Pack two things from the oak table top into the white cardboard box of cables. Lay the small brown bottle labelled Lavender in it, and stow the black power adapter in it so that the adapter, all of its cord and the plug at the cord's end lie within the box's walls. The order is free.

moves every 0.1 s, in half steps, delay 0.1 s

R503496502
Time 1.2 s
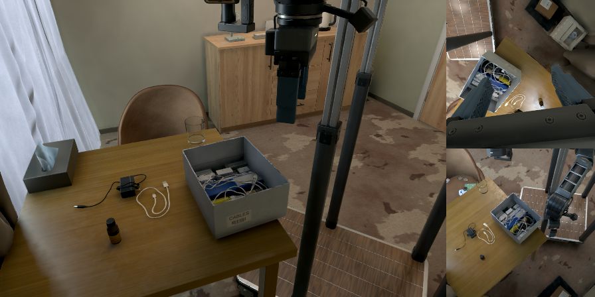C532 R528560367501600498462499407094e597505426

R507492498498502503500
R513484490494502508500
R527468475490506517500
R540452460482510527500
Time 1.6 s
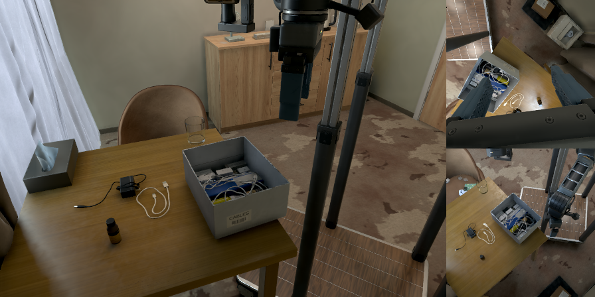C532 R529558366497600495461495408094e598505427

R552448461477510533500
R555456471475510533500
R552464481473510532500e575572534
R539476492478508526500e546636515
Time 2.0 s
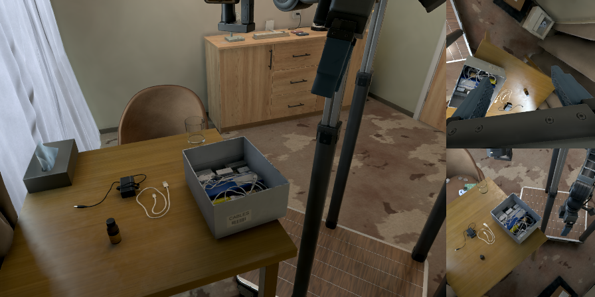C532 R539548358474595480458471414094e612508434

R534490501483502520500
R532500504486500515500e502632507
R532496507488500513500e491628508
R527502508488500513500e487612510
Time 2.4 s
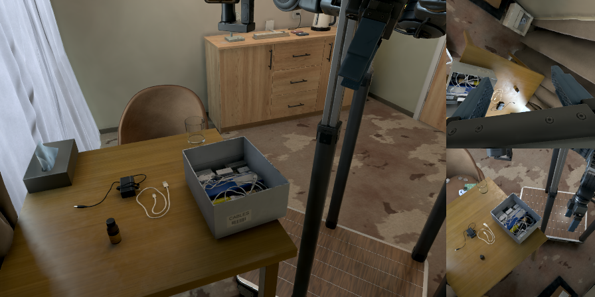C532 R546546358461587470462454420094e620533438

R527498508486500512500e492586517
R536508519482500517500e484618528
R547516533476498522500e472648544
R556522542473496525500e463658559
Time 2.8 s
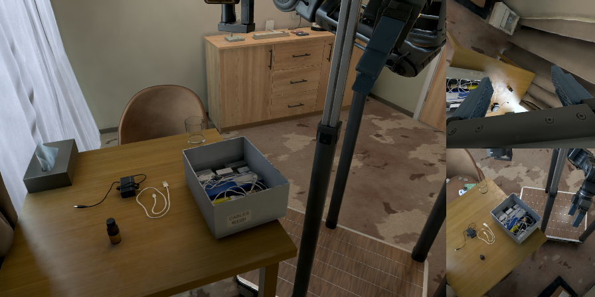C532 R553547361451577459468441426094e617556441

R561530551472494524500e451654571
R564540561470492523500e439650584
R564546571470488523500e426644597
R566550578470486523500e408634601
